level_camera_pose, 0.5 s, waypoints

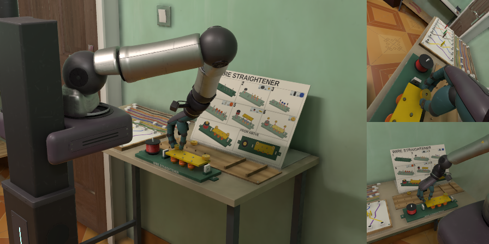R -19 576 1578, 0 100 -2, -66 1 75, 19, tips 15 28 124, 24 60 126, 7 64 125, -10 43 56, -22 42 51. Base. Camera 632, 0 30 95, 100 0 0
R495644644500600498434501575019t500500500i500500500m500500500r500500500l500500500 B500500500

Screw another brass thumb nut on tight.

R496644645500600500517500599003t502512497i498491497m500496499l501500500
